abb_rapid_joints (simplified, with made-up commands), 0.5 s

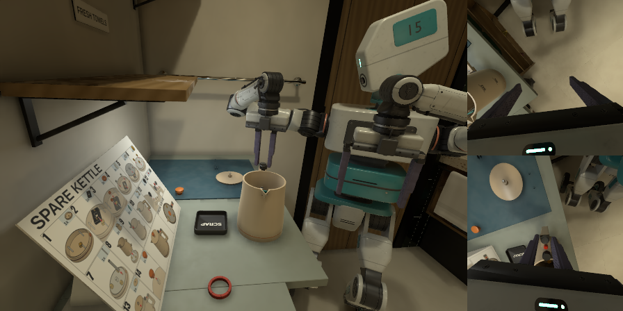R joints 124 74 -95 116 111 -110 42, 348 -345 975, 0 0 -100, -6 100 0, 32. L joints 110 3 -84 75 -72 101 -106, 439 -37 981, 0 0 -100, 0 100 0, 128. Torso joints 244. Base. Camera 1043 -164 1261, -86 -36 -35, -40 91 5
T_ROB_R: MoveAbsJ [123.9,73.7,-95.4,116.4,111.3,-109.6,42.4], v10, fine, tool0;
T_ROB_R: g_MoveTo 32.2;
T_ROB_L: MoveAbsJ [109.7,3.4,-84.2,75.0,-72.5,101.4,-105.6], v10, fine, tool0;
T_ROB_L: g_MoveTo 128.0;
Set_torso [243.8];
Set_base [0.0,0.0,0.0];

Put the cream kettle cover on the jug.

T_ROB_R: MoveAbsJ [125.5,71.7,-94.4,110.2,113.1,-114.7,45.9], v60, fine, tool0;
T_ROB_L: MoveAbsJ [109.6,3.4,-84.2,75.0,-72.5,101.4,-105.6], v10, fine, tool0;
